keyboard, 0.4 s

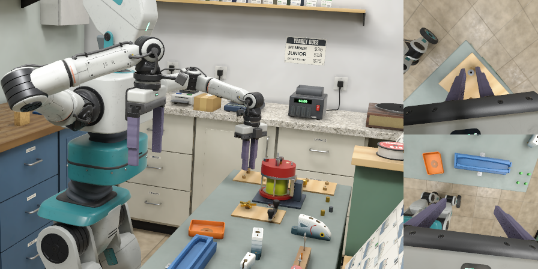R -119 383 1358, 0 100 0, -33 0 -94, 128. L 213 621 2098, 0 100 0, 79 0 62, 27. Base. Camera 654, 1 23 97, 100 -5 0

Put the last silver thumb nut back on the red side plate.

L> f3 x19
